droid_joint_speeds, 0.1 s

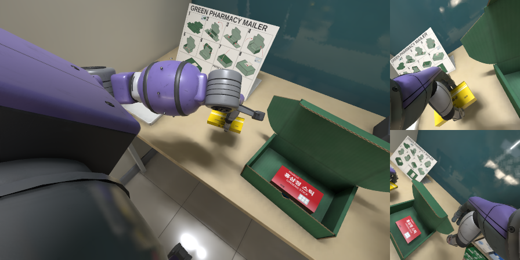R joints 79 47 -27 126 65 -101 32, 460 -174 338, 3 1 -100, 93 38 3, 34, tips 15 23 125, 21 71 126, 4 71 126, -12 72 122. L joints 57 56 -50 128 26 -92 76, 449 228 123, -1 0 -100, -94 -35 1, 50, tips 15 -15 124, 20 -80 125, 4 -80 125, -13 -78 121. Torso joints 466. Base. Head 46 53. Camera 121 53 545, 42 43 -80, 72 -70 0

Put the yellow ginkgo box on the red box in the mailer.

[-0.03, 0.01, 0.00, -0.01, -0.01, 0.02, -0.01, 0.65, 0.000, 0.000, 0.000, 0.000, 0.000, 0.000, 0.000, 0.000, 0.000, 0.000, 0.000, 0.000, 0.26, -0.78, -0.41, -0.07, -0.31, -0.34, -0.22, 0.63, 0.000, 0.000, 0.000, 0.000, 0.000, 0.000, 0.000, 0.000, 0.000, 0.000, 0.000, 0.000, 0.005, 0.000, 0.000, 0.00, 0.00, 0.00]
